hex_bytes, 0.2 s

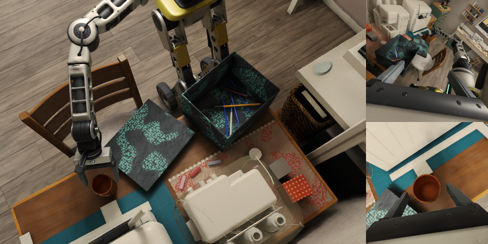R -272 975 169, 8 83 -55, -99 0 -14, 95. L 248 605 754, -62 51 -60, -78 -29 55, 110. Camera 1063, 0 93 36, 100 0 0

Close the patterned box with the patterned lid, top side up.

7857EC6CD8B76F87D32EF800800800800800800000
